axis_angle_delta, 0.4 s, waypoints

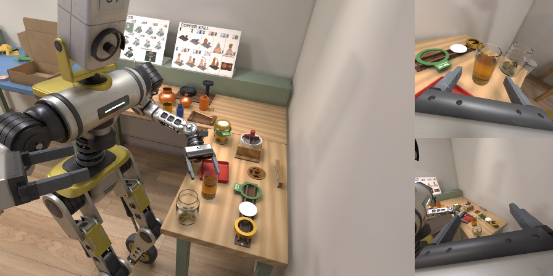R 258 -247 415, 44 89 -7, 88 -42 23, 110. L 324 207 65, 70 -63 -34, -67 -74 0, 94. Base. Camera 616 -461 735, -34 75 -57, 88 46 9

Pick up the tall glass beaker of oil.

right position: 0.0 0.0 0.0
left position: 3.9 -3.5 -1.6; rotation: -0.10 -0.35 0.93 0.3; gripper: 8.6
base: 0.0 0.0 0.0
